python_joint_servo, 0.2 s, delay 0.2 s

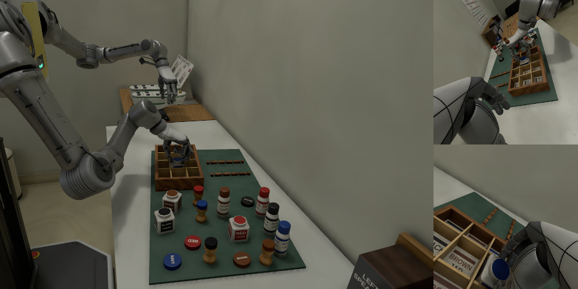R joints 23 22 -60 109 -8 -88 78, 546 -62 86, 6 2 -100, 98 -17 6, 31, tips 15 26 134, 26 74 135, 6 71 134, -11 47 60. L joints 24 56 -20 110 84 -75 -34, 573 310 211, 0 0 -100, -34 94 0, 60, tips 12 -13 134, 26 -89 136, 7 -89 135, -11 -44 71. Torso joints 819. Base. Camera 310 -1050 636, 33 84 -43, 94 -34 7
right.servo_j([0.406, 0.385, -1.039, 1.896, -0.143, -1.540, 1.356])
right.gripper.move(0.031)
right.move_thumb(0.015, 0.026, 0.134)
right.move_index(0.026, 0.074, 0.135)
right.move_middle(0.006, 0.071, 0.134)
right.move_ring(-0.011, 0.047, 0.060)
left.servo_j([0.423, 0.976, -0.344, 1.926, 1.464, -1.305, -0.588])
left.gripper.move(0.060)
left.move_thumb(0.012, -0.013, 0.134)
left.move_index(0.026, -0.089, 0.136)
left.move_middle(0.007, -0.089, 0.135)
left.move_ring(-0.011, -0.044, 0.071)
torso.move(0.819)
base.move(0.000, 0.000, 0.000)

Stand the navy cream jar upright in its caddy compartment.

right.servo_j([0.404, 0.385, -1.039, 1.891, -0.144, -1.534, 1.357])
right.gripper.move(0.038)
right.move_thumb(0.013, 0.022, 0.134)
right.move_index(0.026, 0.079, 0.136)
right.move_middle(0.006, 0.076, 0.134)
right.move_ring(-0.011, 0.046, 0.060)
left.servo_j([0.424, 0.975, -0.345, 1.925, 1.464, -1.305, -0.588])
left.move_thumb(0.013, -0.013, 0.134)
left.move_index(0.026, -0.089, 0.135)
left.move_ring(-0.011, -0.044, 0.072)
base.move(0.000, 0.000, 0.001)
